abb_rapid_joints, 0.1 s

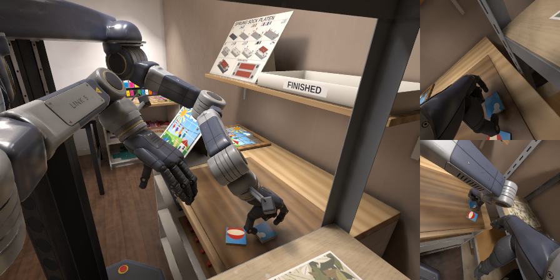R joints 32 77 -95 136 40 -103 98, 343 -82 174, 0 0 -100, 100 0 0, 96, tips 15 -12 123, 21 106 124, 4 106 125, -13 107 122, -28 104 102. L joints -2 64 -87 60 30 -90 107, 566 13 29, 0 0 -100, -76 -65 0, 36, tips 15 -12 112, 15 -82 113, 6 -43 74, -10 -40 66, -22 -39 60. Torso joints 624. Base. Camera 535 -444 458, -23 89 -39, 97 26 1
T_ROB_R: MoveAbsJ [31.6,77.1,-95.5,135.8,40.3,-102.8,98.1], vmax, fine, tool0;
T_ROB_R: g_MoveTo 96.0;
T_ROB_R: Set_thumb [15.0,-12.0,123.1];
T_ROB_R: Set_index [21.1,105.7,124.2];
T_ROB_R: Set_middle [3.9,106.3,125.3];
T_ROB_R: Set_ring [-12.5,106.7,121.6];
T_ROB_R: Set_little [-28.1,104.4,102.2];
T_ROB_L: MoveAbsJ [-1.6,64.1,-86.9,59.9,30.1,-90.2,107.0], vmax, fine, tool0;
T_ROB_L: g_MoveTo 35.6;
T_ROB_L: Set_thumb [15.3,-12.1,112.1];
T_ROB_L: Set_index [15.4,-82.0,112.7];
T_ROB_L: Set_middle [6.5,-43.4,74.2];
T_ROB_L: Set_ring [-10.2,-40.0,66.1];
T_ROB_L: Set_little [-21.5,-38.8,59.8];
Set_torso [624.0];
Set_base [0.0,0.0,0.0];

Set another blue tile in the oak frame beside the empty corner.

T_ROB_L: MoveAbsJ [-1.5,63.9,-87.0,59.8,29.9,-89.9,107.0], vmax, fine, tool0;
T_ROB_L: g_MoveTo 36.1;
T_ROB_L: Set_thumb [15.4,-12.2,112.1];
T_ROB_L: Set_index [15.2,-81.8,113.2];
T_ROB_L: Set_middle [6.5,-43.6,73.6];
T_ROB_L: Set_ring [-10.2,-39.9,66.1];
T_ROB_L: Set_little [-21.3,-38.8,59.9];
Set_base [0.0,-0.2,0.0];
